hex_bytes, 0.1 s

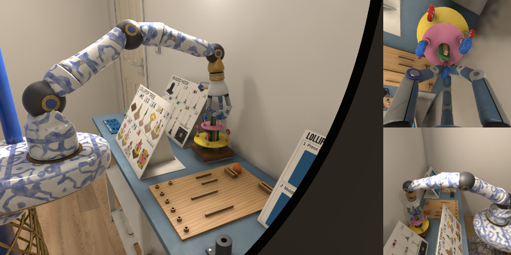R 121 357 1035, 13 99 -5, 94 -10 32, 14, tips 0 -16 145, 12 7 145, -13 7 145. Base. Camera 1345, 0 37 93, 100 0 0

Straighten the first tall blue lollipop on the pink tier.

7FB80080380F80D800EDA800800800800800800800800800800800800
